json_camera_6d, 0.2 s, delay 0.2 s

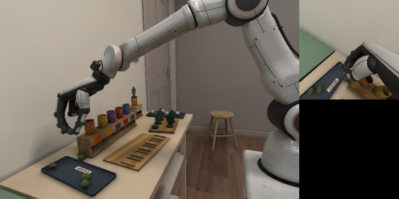R -272 100 595, -9 99 -4, -98 -8 19, 16, tips 22 46 177, 33 83 178, 9 84 178, -14 57 90, -30 56 82. Base. Camera 1103, -4 -98 -19
{"arm": {"position": [-0.272, 0.100, 0.595], "rotation": [-0.191, -0.056, -0.980, -0.977, -0.083, 0.195], "gripper": 0.016, "thumb": [0.022, 0.046, 0.177], "index": [0.033, 0.083, 0.178], "middle": [0.009, 0.084, 0.178], "ring": [-0.014, 0.057, 0.090], "little": [-0.030, 0.056, 0.082]}, "base": [0.000, 0.000, 0.000]}

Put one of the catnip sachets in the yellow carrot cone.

{"arm": {"position": [-0.243, 0.047, 0.674], "rotation": [-0.288, 0.072, -0.955, -0.957, -0.048, 0.285], "gripper": 0.014, "thumb": [0.022, 0.048, 0.176], "index": [0.033, 0.082, 0.178], "middle": [0.009, 0.083, 0.178], "ring": [-0.014, 0.058, 0.090], "little": [-0.030, 0.056, 0.082]}, "base": [0.000, 0.000, 0.000]}
